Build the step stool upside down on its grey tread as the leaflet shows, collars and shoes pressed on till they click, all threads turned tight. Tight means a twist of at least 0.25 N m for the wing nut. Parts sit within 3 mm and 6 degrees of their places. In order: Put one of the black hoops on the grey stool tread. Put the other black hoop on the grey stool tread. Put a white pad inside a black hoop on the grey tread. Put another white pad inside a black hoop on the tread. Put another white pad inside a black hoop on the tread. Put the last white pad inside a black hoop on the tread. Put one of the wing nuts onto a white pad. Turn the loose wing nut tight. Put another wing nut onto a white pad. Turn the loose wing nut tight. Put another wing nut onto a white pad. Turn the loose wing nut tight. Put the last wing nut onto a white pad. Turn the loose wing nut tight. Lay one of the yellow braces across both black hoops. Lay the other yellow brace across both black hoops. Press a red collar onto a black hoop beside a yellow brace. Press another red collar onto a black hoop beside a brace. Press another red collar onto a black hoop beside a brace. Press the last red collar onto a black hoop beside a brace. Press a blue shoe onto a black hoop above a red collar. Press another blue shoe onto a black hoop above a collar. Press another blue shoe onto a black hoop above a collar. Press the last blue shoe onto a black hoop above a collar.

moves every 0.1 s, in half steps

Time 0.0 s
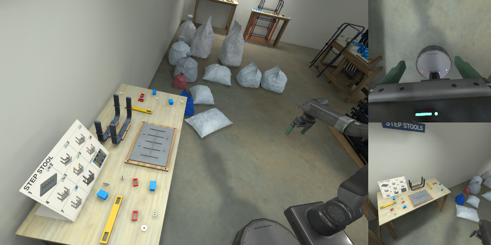C544 R710692459500600500598500522110e729604373

R500498498
B501500501
R502500498 B505499504
B511499508
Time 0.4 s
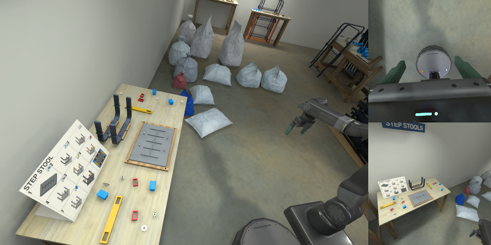C544 R709692459500600500597500523110e729604374

B516498513
B521498517
B527497521
B532496525
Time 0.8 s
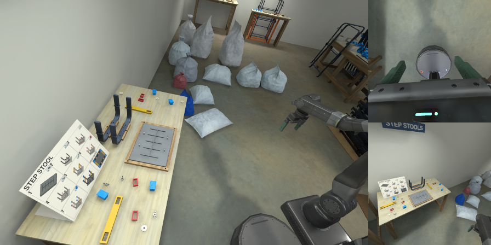C544 R701692467500600500596500528110e726604382

B536496528
B540496532
B545496536
B549495539
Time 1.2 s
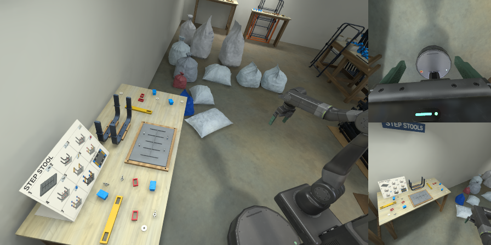C544 R685692481500600500593500538110e719604397

B553495541
B556495545
B560495548
B563495550
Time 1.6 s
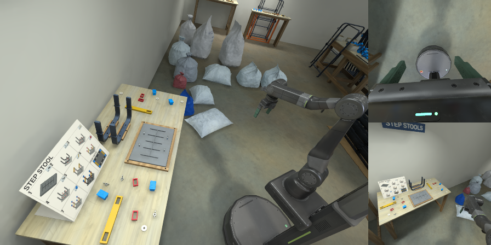C544 R661692496500600500586500550110e707604418

B566495551
B568495553
B569494555
B571494557
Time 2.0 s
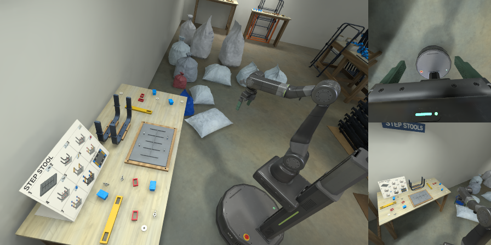C544 R631692511500600500577500564110e689604440

B573494558
B574495558
B574495559
B574494559
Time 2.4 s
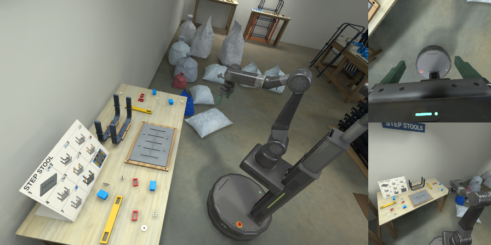C544 R600692519500600500566500575110e665604461

B574494559
B573494558
B572495557
B570495556
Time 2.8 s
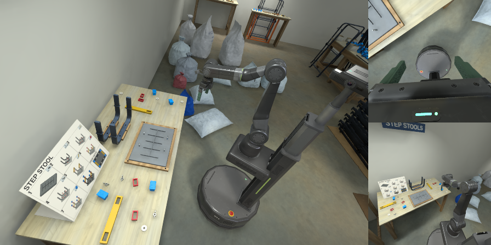C544 R560692523500600500550500587110e639604477

B569495554
R501498498 B567494553
B564494551
B561495549
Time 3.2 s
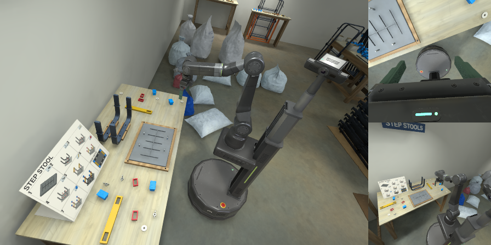C544 R527692520500600500535500593110e612604488

B558495546
B555495543
B551495540
B547496537
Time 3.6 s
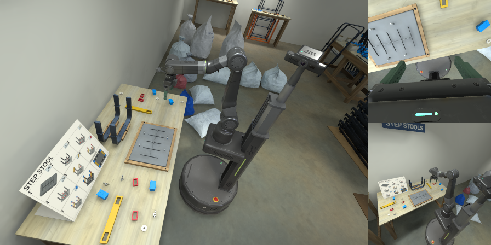C544 R501692514500600500523500597110e589604493

B542496534
B538496530
B533496527
B528497523
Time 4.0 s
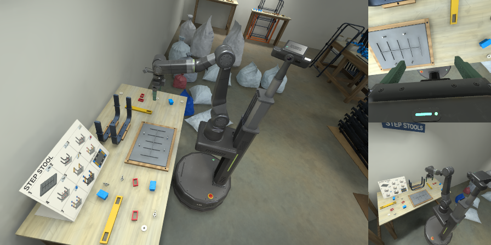C544 R484692508500600500514500599110e573604495

B523497519
B519498514
B514498510
B508499506
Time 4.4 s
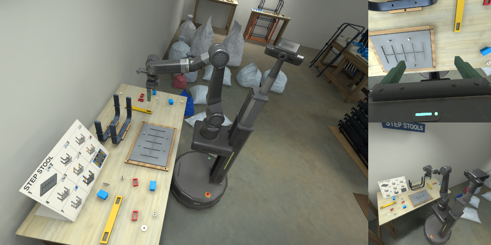C544 R477692505500600500511500599110e565604495

hold
hold
hold
hold
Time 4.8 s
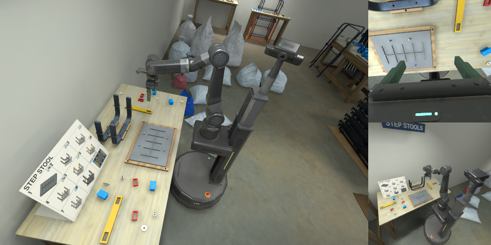C544 R477692504500600500510500599110e564604495

hold
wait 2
E491503
E469512
E438525
